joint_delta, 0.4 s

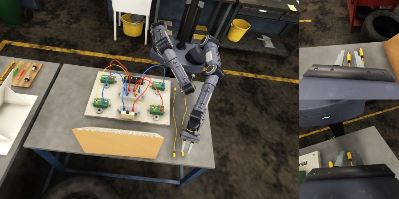R joints -25 80 18 61 -4 87 48, 347 143 40, -71 1 -71, 2 100 0, 28. L joints 8 81 15 29 -52 29 -160, 848 238 40, 71 4 -70, 6 -100 0, 28. Torso joints 581. Base. Camera 1311 44 1108, -57 -10 -82, -31 94 10

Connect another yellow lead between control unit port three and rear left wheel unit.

R501499500502499498499500 L498498496506498499508500 B500500500
